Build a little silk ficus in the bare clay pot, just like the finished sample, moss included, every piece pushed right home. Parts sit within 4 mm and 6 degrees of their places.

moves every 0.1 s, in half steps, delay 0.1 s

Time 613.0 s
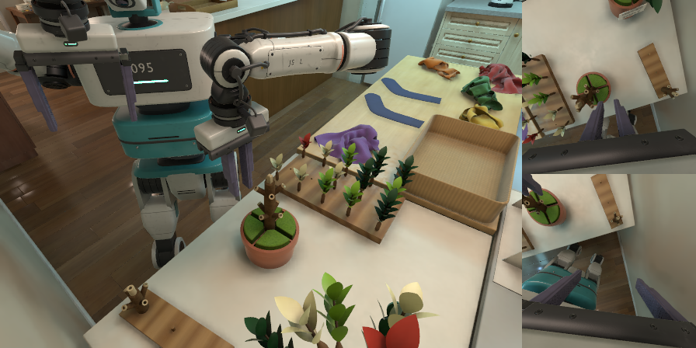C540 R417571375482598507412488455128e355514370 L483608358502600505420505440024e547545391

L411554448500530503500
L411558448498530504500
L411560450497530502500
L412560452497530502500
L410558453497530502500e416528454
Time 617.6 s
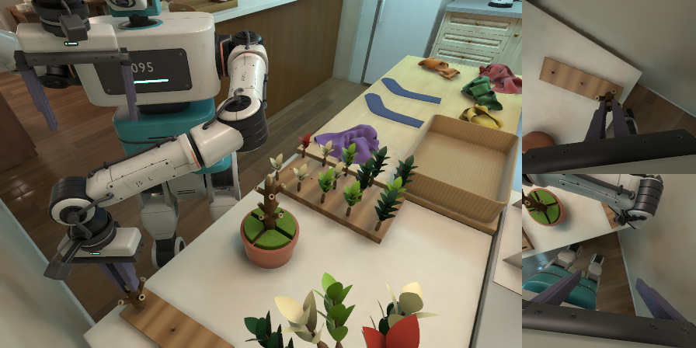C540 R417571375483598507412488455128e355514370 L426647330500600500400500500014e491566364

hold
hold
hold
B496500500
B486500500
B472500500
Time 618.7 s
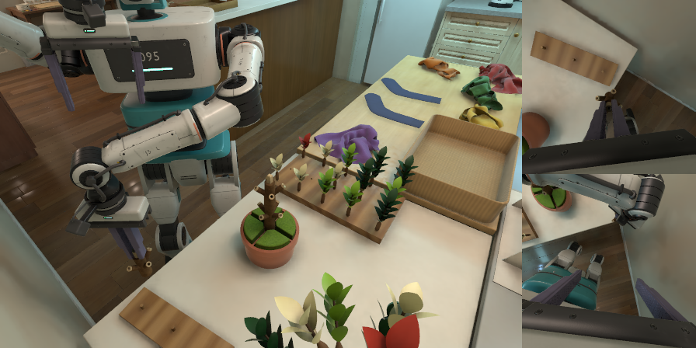C540 R415571402483598507412488455128e351514400 L423647356500600500400500500014e488566394

B451500500
B462500500
B476500500
B490500500
hold
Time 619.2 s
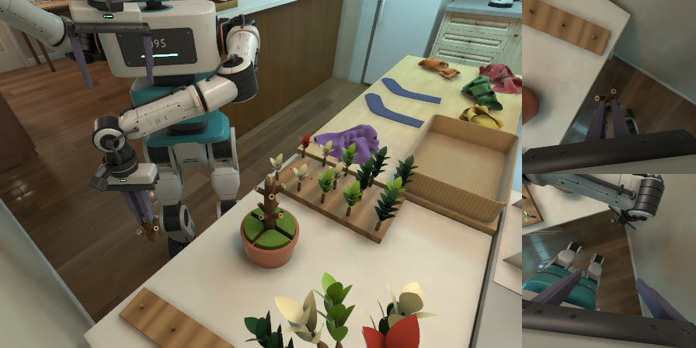C540 R412571424483598507412488455128e349514418 L420647378500600499400500500014e486566412

hold
hold
hold
hold
hold
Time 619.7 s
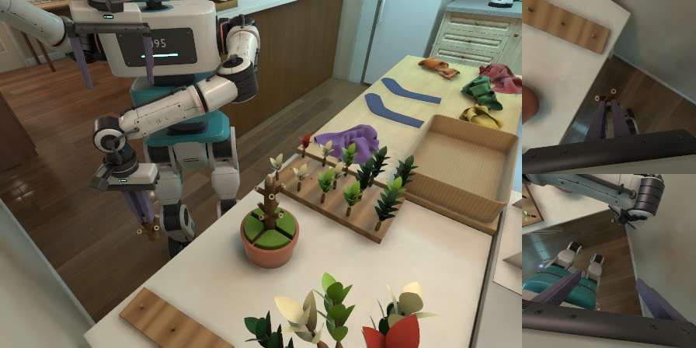C540 R412571423483598507412488455128e349514417 L421647377500600500400500500014e486566412

L520480497502502499500
L546456494
L571432490503504500500
L585420489504506499500
L591412487503506498500
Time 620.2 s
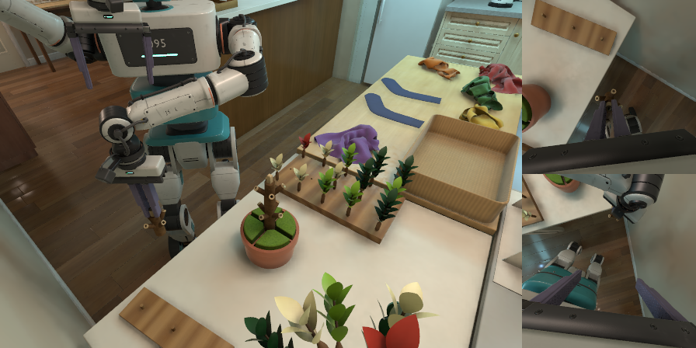C540 R412571423483598507412488455128e349514417 L432636375500600501400500503014e498559413

L593412489503506498500e565450518
L592412492e564450524
L593412493502504499500e562456528
L595414495500506497500e559462530
L595414495499506498500e556464533
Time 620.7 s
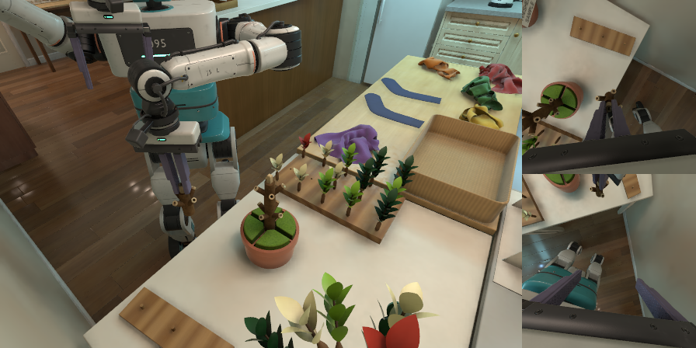C540 R412571423483598507412488455128e349514417 L457612373501600502400501508014e517547420

L596416496e553466535
L597418498500504500500e549470538
L601422500498504501500e548474539
L602430501497504500500e546480540
L596450503497504500500e541488536
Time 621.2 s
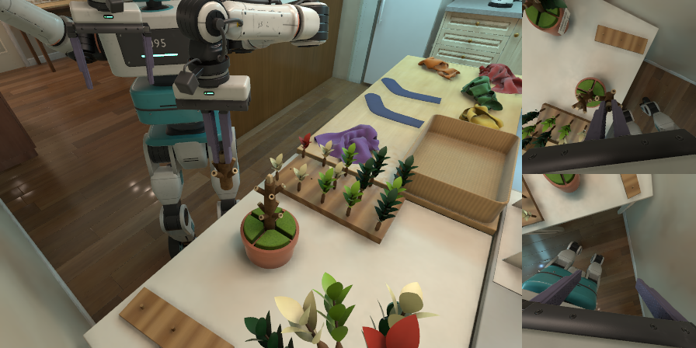C540 R412571423483598507412488455128e349514417 L484590372500600500401500512014e531540430

L585472508500504500500e537494535
L563492506
L544502504
L525506503
L511504501500502500500
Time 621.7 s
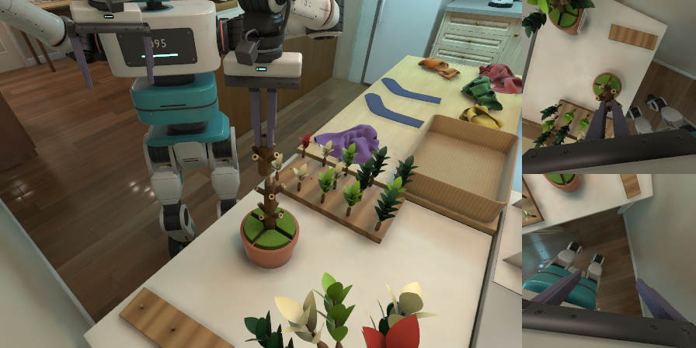C540 R412571423483598507412488455128e349514417 L502585374500600499401500514014e538540437

L504502499
L502500499
hold
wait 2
L501504502
L501508502498502501500
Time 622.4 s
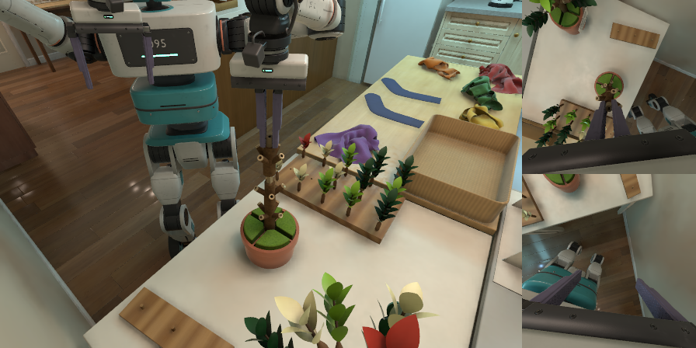C540 R412571423483598507412488455128e349514417 L503585374500600499401500515014e539540437

L500510500
L500510500
L500510500
L500512500
L500512500
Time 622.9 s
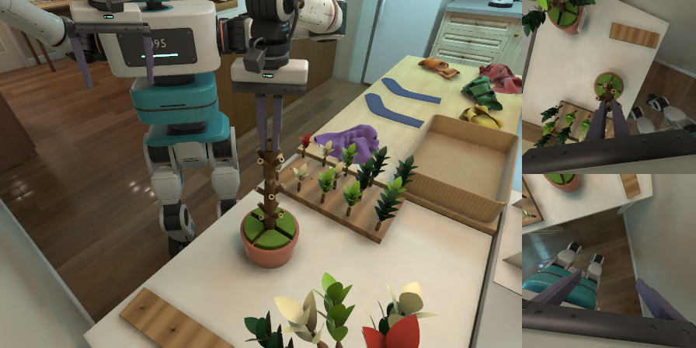C540 R412571423483598507412488455128e349514417 L503588374500600499401500516014e540542437

L500510500
L500510500
L500512500
L501512502
L500510500
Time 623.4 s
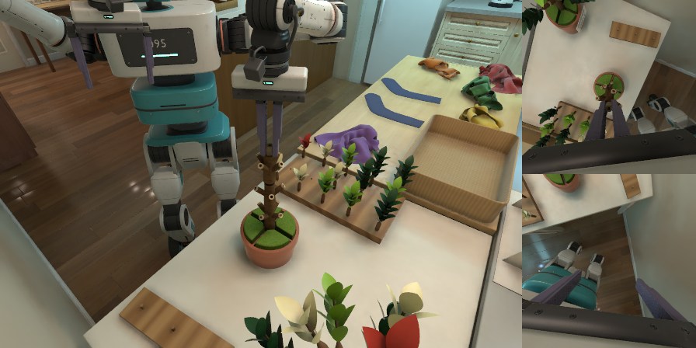C540 R412571423483598507412488455128e349514417 L504591374500600499401500516014e540543438

L498510501
hold
hold
hold
L500500500500500500500
hold
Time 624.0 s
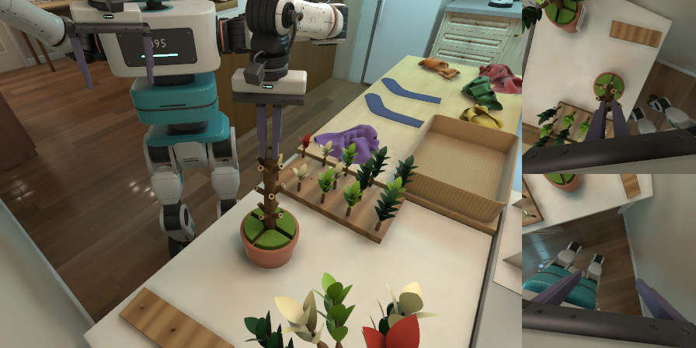C540 R412571423483598507412488455128e349514417 L503592374500600498401500516014e541544438

hold
hold
L500500500500500500515
hold
hold
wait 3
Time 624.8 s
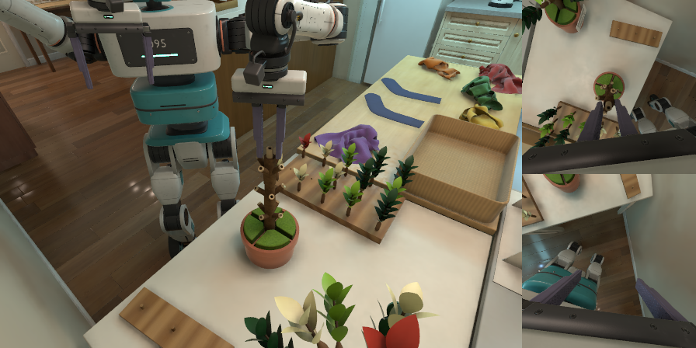C540 R412571423483598507412488455128e349514417 L503593374500600498401500516029e541544438

L502484499
L504466502501500502500
L526456520498502507500
L552460541493506511500
L575484561491508512500
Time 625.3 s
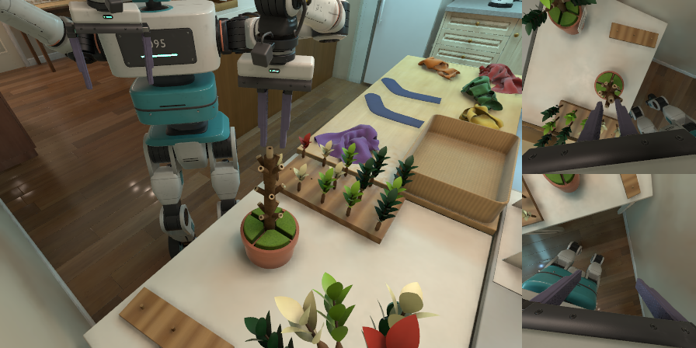C540 R412571423483598507412488455128e349514417 L509584378496600496402496518029e545543444

L585512573491508512503
L586532578491508512500
L584540579491508512500
L581544579490506510500
L580546580490506510500
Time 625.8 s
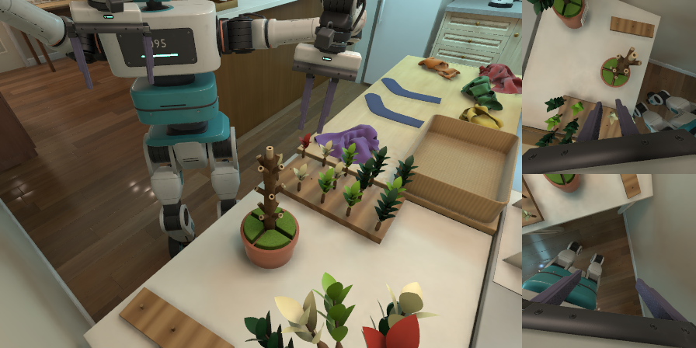C540 R412571423483598507412488455128e349514417 L532592399484598487404488525032e561555475

L578546581489506509500
L577546582489504509500
L575548583488504507500
L574548585488502507500e476536612
L571550584486502505500
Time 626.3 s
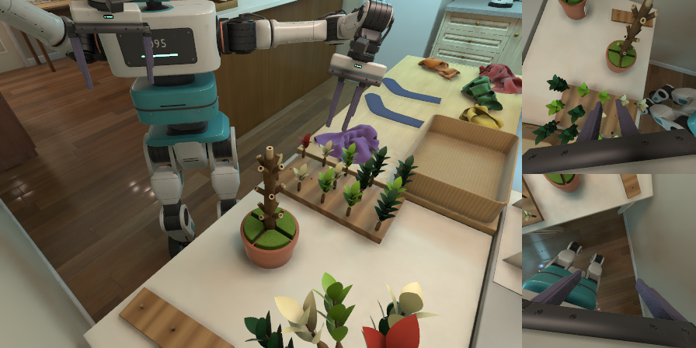C540 R412571423483598507412488455128e349514417 L553605422476594476406484531032e560564509

L568552584485502504500
L568554587487502503500
L565556586487502503500
L562562583486500501500
L557570580483500501500e456536557
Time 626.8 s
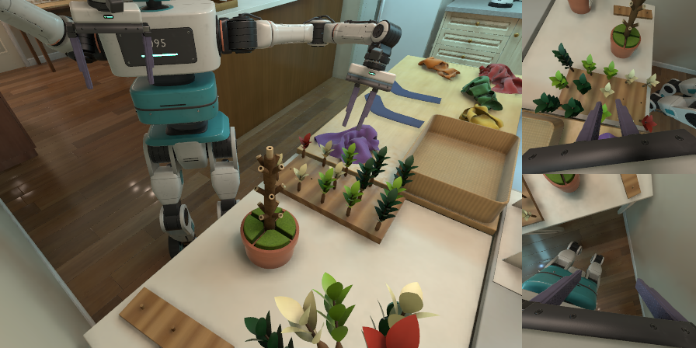C540 R412571423483598507412488455128e349514417 L571621445472589463407485535032e550572532

L550580570479500499500e457544546
L541592559478500497500e460550534
L524604537478498497500e462556522
L507610509475498497500
L492594483475498497500
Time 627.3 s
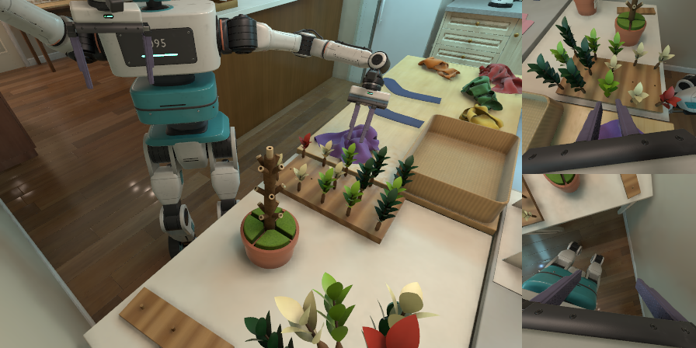C540 R412571423483598507412488455128e349514417 L580647457472578444407493537032e539586540

L484570469478498497500
L485542468483498498500
L490522475489498499500
L495510484
L495506491497500500500
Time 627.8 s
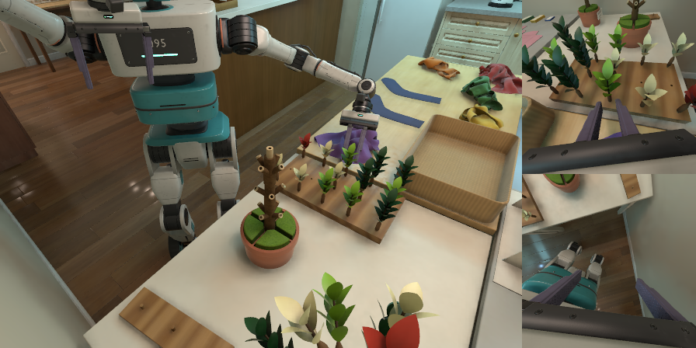C540 R412571423483598507412488455128e349514417 L577658450474570433407499536032e534596538

hold
hold
hold
L497508492
L492516483
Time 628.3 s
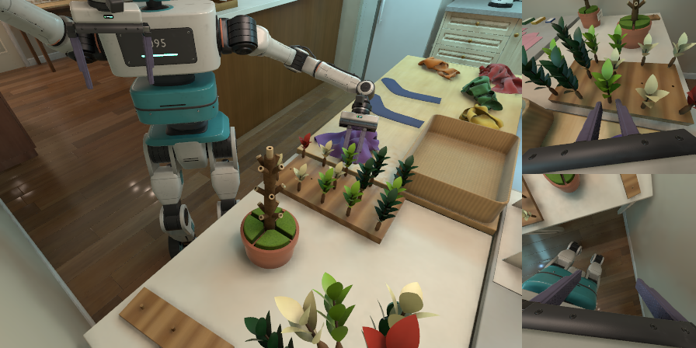C540 R412571423483598507412488455128e349514417 L576659449474569433407500536032e534597538

L490522477
L490522477
L492520481
L495516486502498499500
L497512490
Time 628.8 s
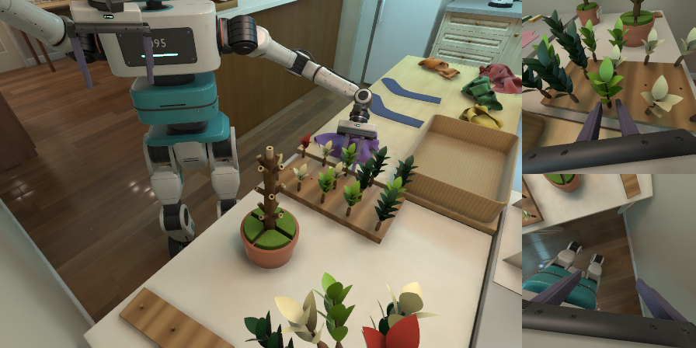C540 R412571423483598507412488455128e349514417 L574664444475570433407500536032e535599535

hold
L499502498
L500500500500500500468
hold
L500500500
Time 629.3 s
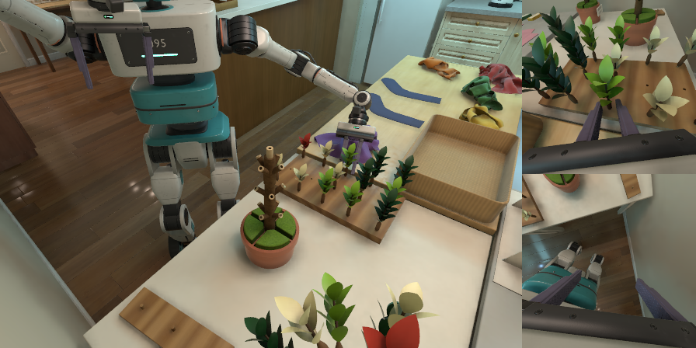C540 R412571423483598507412488455128e349514417 L574665443475570433406500535019e535600535

hold
hold
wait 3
L500492500
L500484500
L500472500
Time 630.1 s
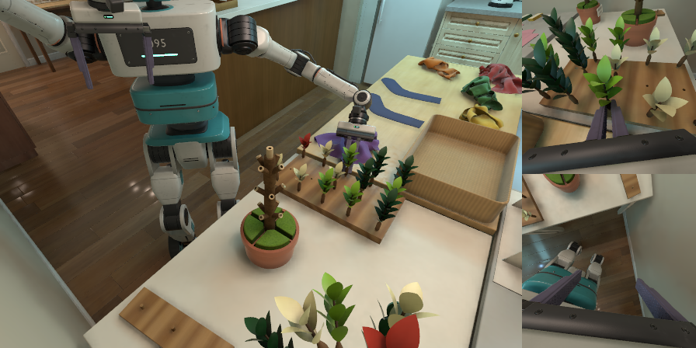C540 R412571423483598507412488455128e349514417 L574664443475570433406500535011e535599536

L500458500
L499432498506502501500
L496406495513502500500e525450509
L490394480521502501500e539440495
L483398462526502500500e552436475
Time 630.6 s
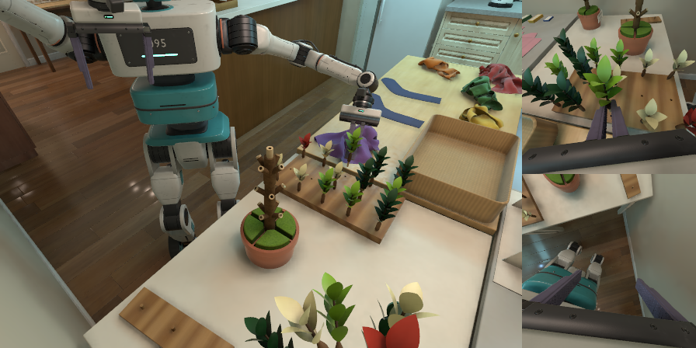C540 R412571423483598507412488455128e350514417 L573643442475576440407497536011e540588538

L478410439528500501500e562438452
L473424422527496502500
L468438411524494502500
L462450405523492500500
L457458402522492498500
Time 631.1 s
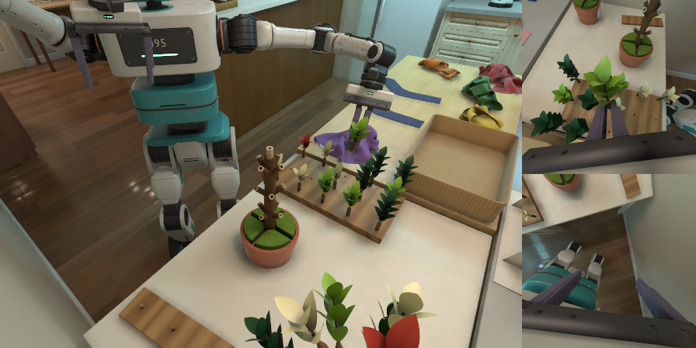C540 R412571423483598507412488455128e349514417 L565623420476589460405488530011e557572518

L451462401522492498500
L448468401520490497500
L445472403519488495500
L442474403518488496500
L439476405518488496500
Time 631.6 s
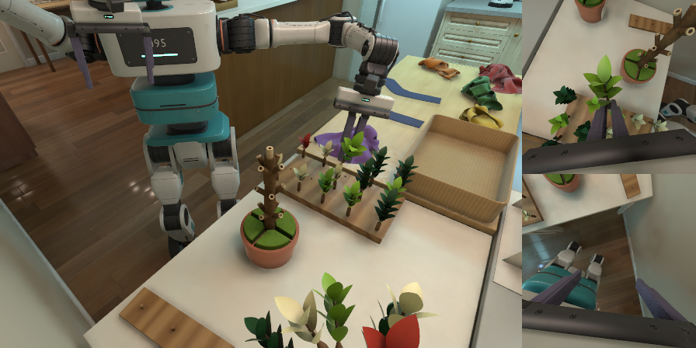C540 R412571423483598507412488455128e350514417 L550615394482596477403486519011e563558484

L435478406518488494500e473450371
L430480410517486492500e459448372
L425478414515484491500
L419480419515484491500
L412484426515484491500
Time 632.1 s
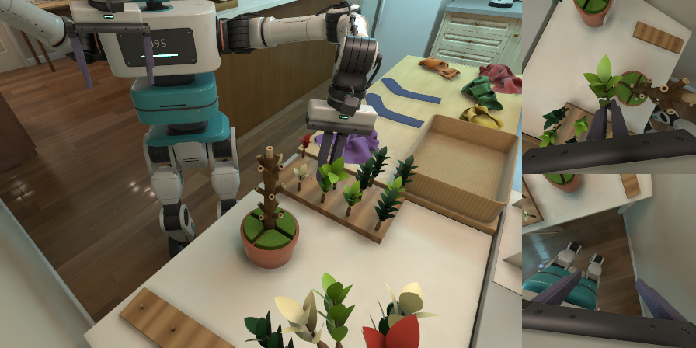C540 R412571423483598507412488455128e350514417 L530609370491599492400491503011e550546449

L408490434515486491500
L412494449511488491500
L423498466509488493500e429490438
L444502480506492495500e448492459
L461502489503496498500e467492477
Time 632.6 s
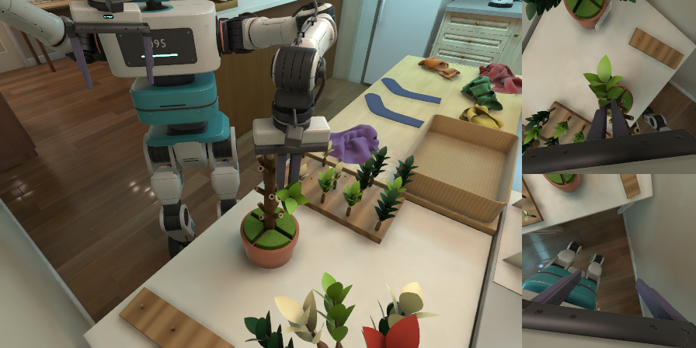C540 R412571423483598507412488455128e350514417 L509608358499600503400499491011e530542428

L479502496502498499500e483498488
L490500497
hold
L497500500500500500500
hold
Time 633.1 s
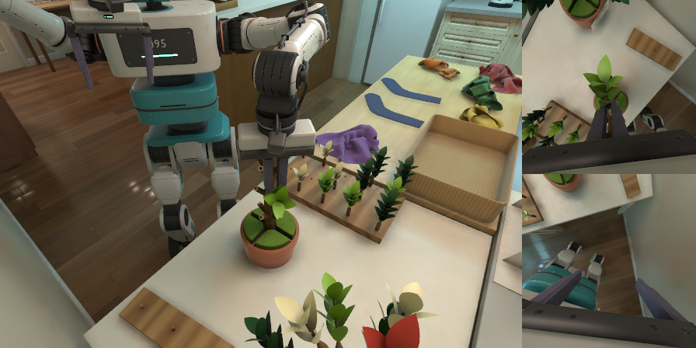C540 R412571423483598507412488455128e349514417 L505608357499600504401500490011e527542427

L500500500
hold
L501502502498498501500
L501504504497498502500
L501504507496498501500
L499506508
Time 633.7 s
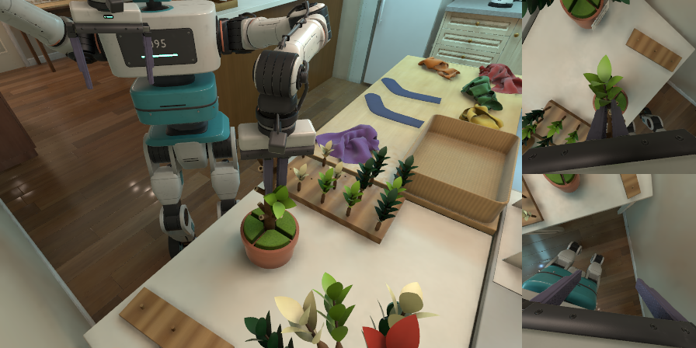C540 R412571423483598507412488455128e349514417 L505609358498600502401499489011e529542428

L499508508
L499508508501500502500
L500508510
L499508508
L499508508
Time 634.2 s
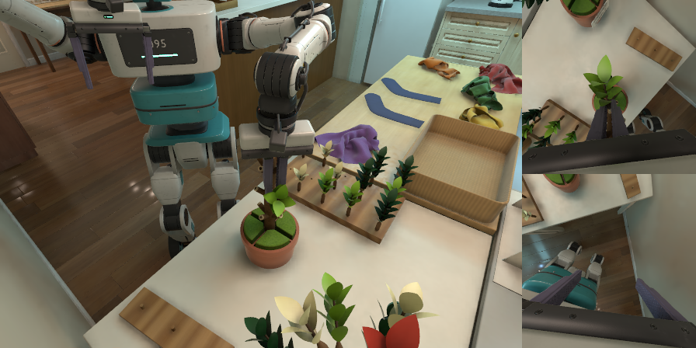C540 R412571423483598507412488455128e349514417 L505611360498600501401498488011e532543430

L499508508
L499508508
L499508508
L499506508
L499506508
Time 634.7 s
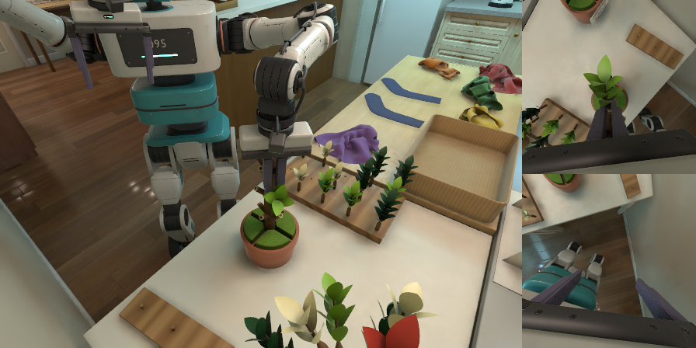C540 R412571423483598507412488455128e349514417 L505613362498600502401498488011e534544431

hold
hold
hold
L500504503502500499515
hold
hold
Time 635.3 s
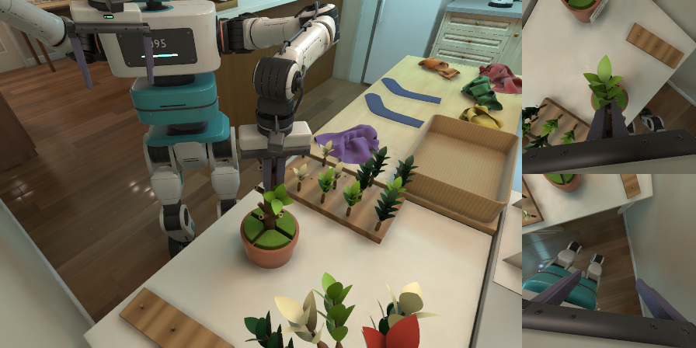C540 R412571423483598507412488455128e349514417 L505613363498600501401499488011e534543432

hold
hold
hold
L500500500
hold
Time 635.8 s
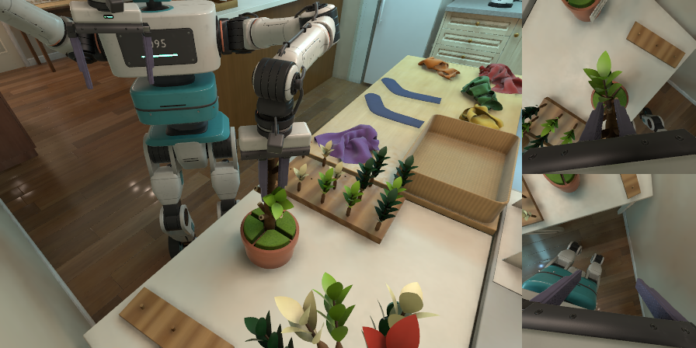C540 R412571423483598507412488455128e349514417 L505614363498600502401499488026e534544432

hold
L502484499
L502464499
L510446497496502501500
L520436497491504505500e516474523
L540430499483506508500e535476541
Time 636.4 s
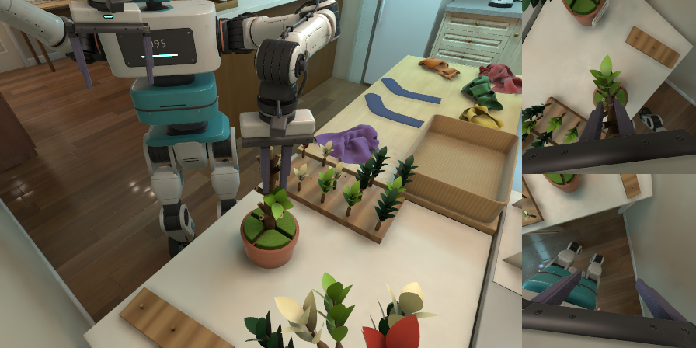C540 R412571423483598507412488455128e349514417 L507603362497600498401497490026e535540434

L556430510477506510507e555486564
L572444530474508512500e576504591
L578464551474510515500e583524610
L578496568478508514500e577542618
L573524578484506512500e562554619
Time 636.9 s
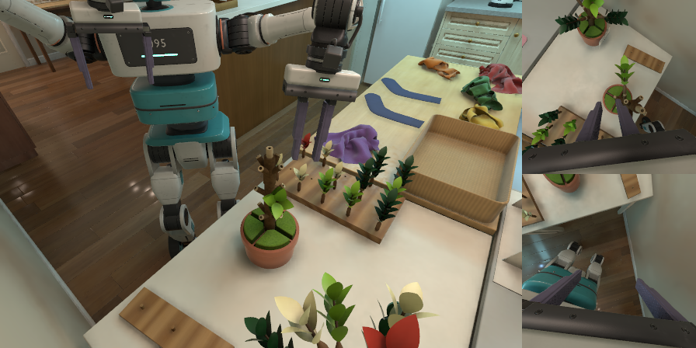C540 R412571423483598507412488455128e349514417 L526591373484596476401484499033e555543460

L565544581487504510500e548560617
L561554582488502507500
L559558583489502506500
L557560583490502503500
L555562581488500501500
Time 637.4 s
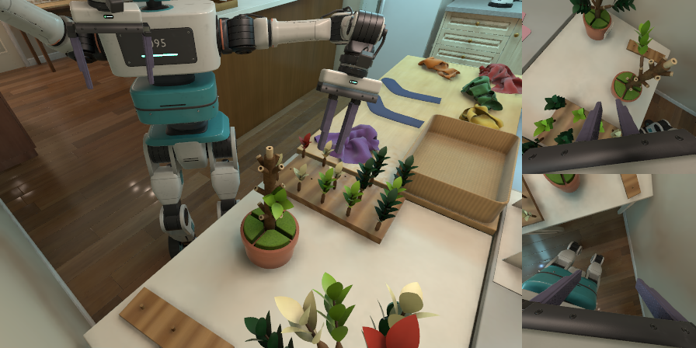C540 R412571423483598507412488455128e349514417 L543606395478591465403478505033e563560492

L552562583488500501500
L551562585488500501500e472562611
L551564585487500500500e463558605
L549564583486498501500e453550600
L551564585486496498500e446548590
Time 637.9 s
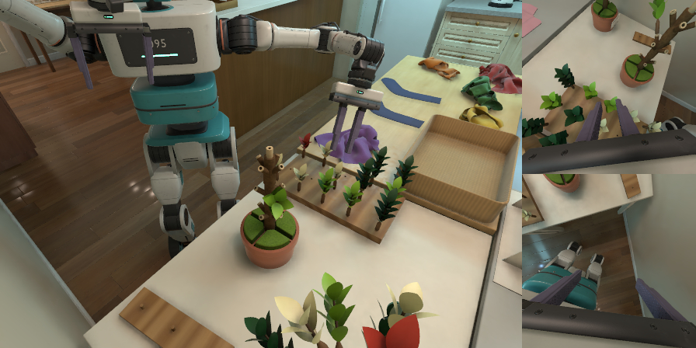C540 R412571423483598507412488455128e349514417 L557623418477585453403478507033e554575522

L553564581486496495500
L556566578488494494500
L559568576488492494500
L564570572487492493500e446542542
L569574560484490489500
